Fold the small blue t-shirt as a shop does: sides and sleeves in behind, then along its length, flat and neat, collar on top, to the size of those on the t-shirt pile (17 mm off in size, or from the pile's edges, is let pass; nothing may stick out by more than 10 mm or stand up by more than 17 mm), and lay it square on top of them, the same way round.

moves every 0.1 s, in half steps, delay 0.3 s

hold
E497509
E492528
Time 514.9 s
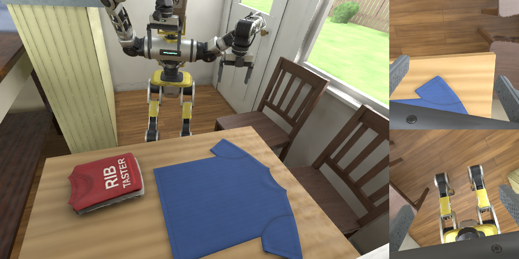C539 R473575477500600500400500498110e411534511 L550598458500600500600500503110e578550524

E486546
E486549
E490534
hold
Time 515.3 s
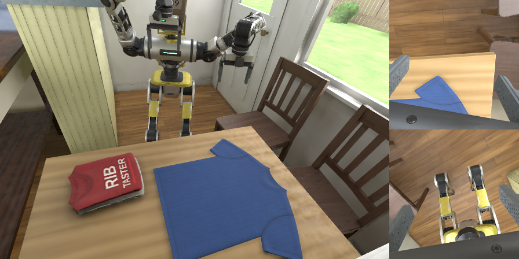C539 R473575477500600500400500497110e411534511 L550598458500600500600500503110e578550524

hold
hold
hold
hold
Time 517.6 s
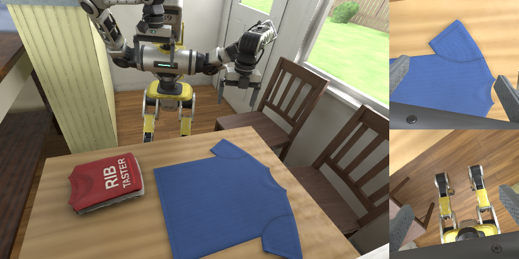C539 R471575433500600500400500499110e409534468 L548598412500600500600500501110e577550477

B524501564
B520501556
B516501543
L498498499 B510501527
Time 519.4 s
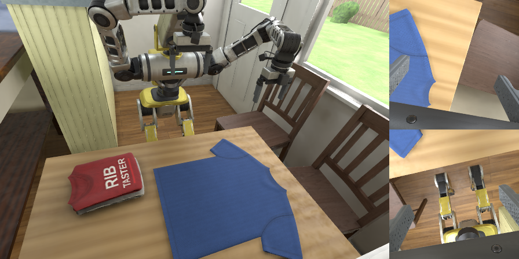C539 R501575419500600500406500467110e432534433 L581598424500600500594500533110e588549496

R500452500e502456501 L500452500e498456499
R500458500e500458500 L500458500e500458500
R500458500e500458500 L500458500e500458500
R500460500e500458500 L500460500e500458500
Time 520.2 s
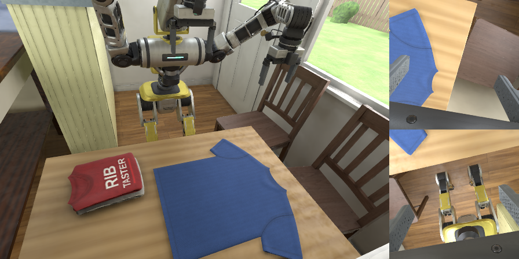C539 R501555419500600500406500467110e432516433 L581578424500600500594500533110e587531496

R500474500e496462498 L500474500e504464502
Re496478498 L500490500
L500498500
hold
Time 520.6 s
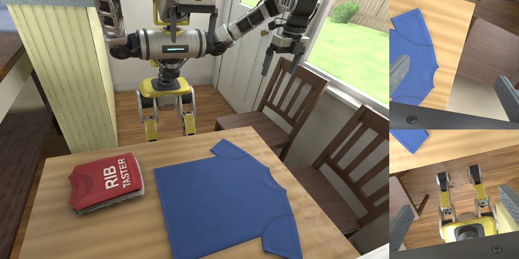C539 R501547419500600500406500467110e432507433 L581570424500600500594500533110e587522496

hold
hold
hold
L502498501
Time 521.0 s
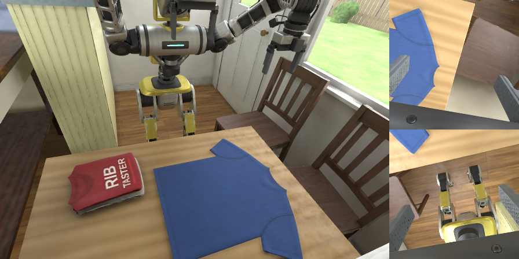C539 R501546419500600500406500467110e432504433 L581568424500600500594500533110e588520496

L505498502498498499500
L513496506496496500500
L519496511495496502500
L524494515493494501500
L529492517491494500500e508504536
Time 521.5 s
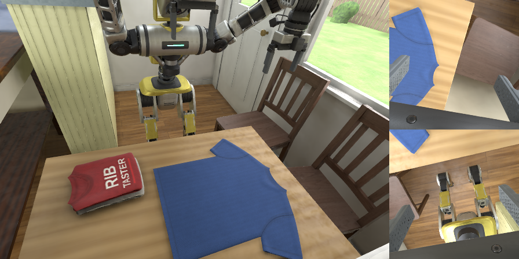C539 R501545419500600500406500467110e432504433 L582568424500600499594500534110e588520496

L535492520488492501500e507506543
L540494524486490502500e511514549
L541496527486490502500e516522553
L541498527483492503500e518526554
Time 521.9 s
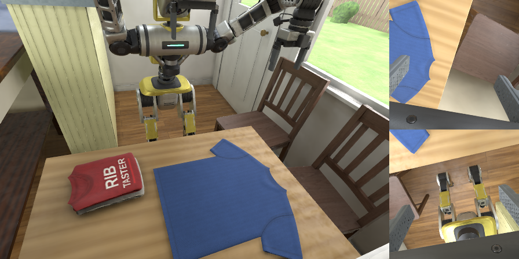C539 R501545419500600500406500467110e432504433 L588567428499600493593503538110e590521502

L541502527482492505500e517534556
L538508528482492507500e519542556
L535514524479492508500e519548556
L529518519478494510500e519556552
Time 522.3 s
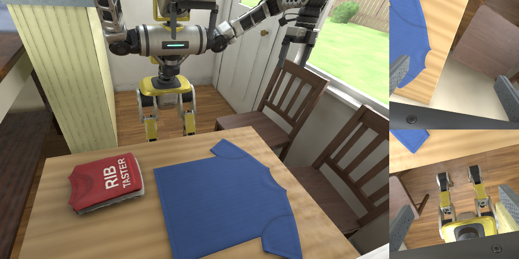C539 R501545419500600500406500467110e432504433 L596566433498598481590511543110e593526513

L518522513477498512500e519564541
L510526502475502511500e519572537
L501528492475504513500e519576526
L488528482475508513500e518580513
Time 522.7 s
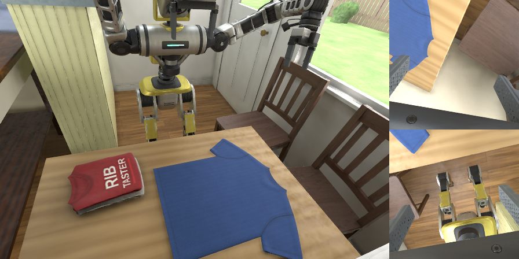C539 R501545419500600500406500467110e432504433 L603569438492593465586524545110e597536525

L477532472477512512500e518580499
L468544468481518509500e518582488
L462558468488524508500
L455568467496530505500e515570465
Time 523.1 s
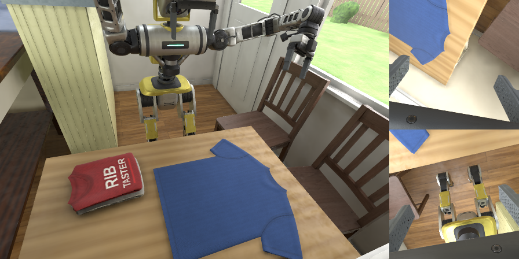C539 R501545419500600500406500467110e432504433 L602575436482584449585540535110e601553530

L448574468500534500500e512564453
L439570464502538496500e510548448
L432566466502540495500e507538444
L425560467501542494500e504534441
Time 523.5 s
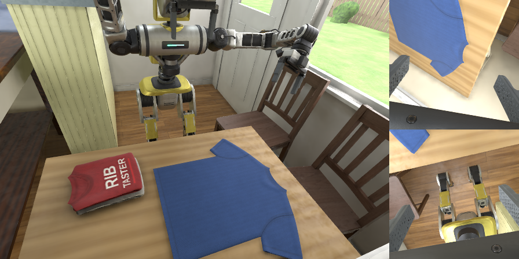C539 R501545419500600500406500467110e432504433 L593588429467579448588546515110e604569526

L418556468500544491500e502526437
L416548472499546487500e500516432
L417542476500548485500e498508431
L421538480501548483500e496500430
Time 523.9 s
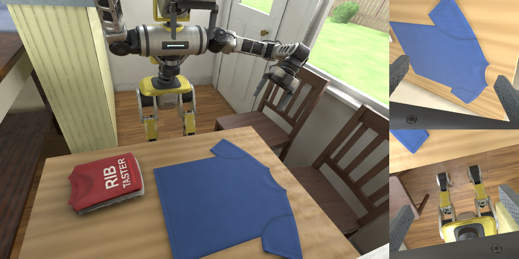C539 R501545419500600500406500467110e432505433 L578602421457581460590542488110e606578514

L426536485500546480500e493494431
L432532490498546479500e490490434
L442530494499544478500e488482438
L450528495500542476500e488476442
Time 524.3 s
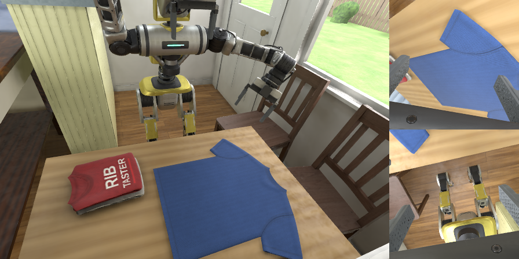C539 R501545419500600500406500467110e432504433 L561611416456586476584531456110e605581498

L459524499500540476500e487470446
L469522501500538476500e486468452
L477520503500536476500e485466456
L483518503502532477500e485468460
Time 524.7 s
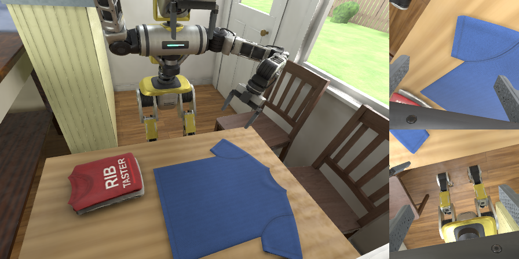C539 R501545419500600500406500467110e432504433 L548618415466593489569517430110e603577485

Re498500499 L489516504501528478500e484468467
L497514503501524478500e483470469
L501510503502522481500e486470476
R500500500 L503508503501518483500e486474478
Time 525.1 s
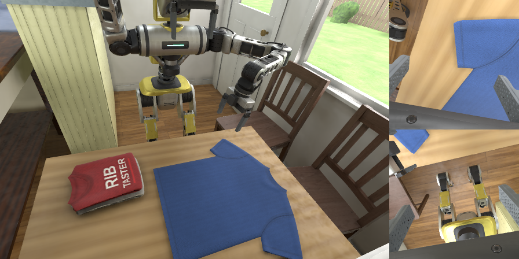C539 R501545419500600500406500467110e432504433 L544622415481598497552507415110e600570475

L504508502502514486500e489478484
L504504502500512489500e490482487
L504504502500510491500
L504502502501506494500
